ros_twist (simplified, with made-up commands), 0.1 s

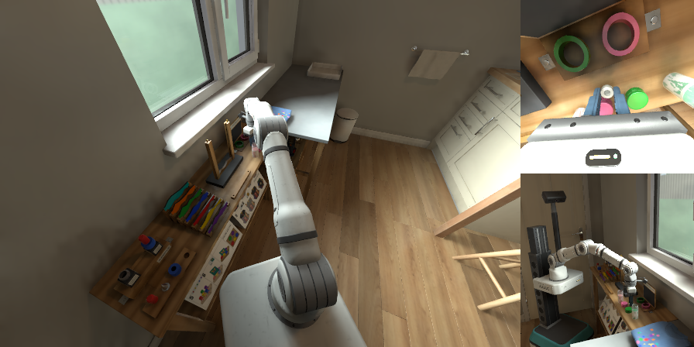R 791 -71 26, 0 0 -100, 61 -79 0, 23. Base. Camera 0 127 643, 65 -20 -73, -29 -96 0

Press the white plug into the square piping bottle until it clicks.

twist: {linear: {x: -0.009, y: 0.003, z: 0.113}, angular: {x: 0.00, y: 0.00, z: 0.00}}
gripper: {position: 0.000}
cmd_vel: {linear: {x: 0.000, y: 0.000}, angular: {z: 0.00}}
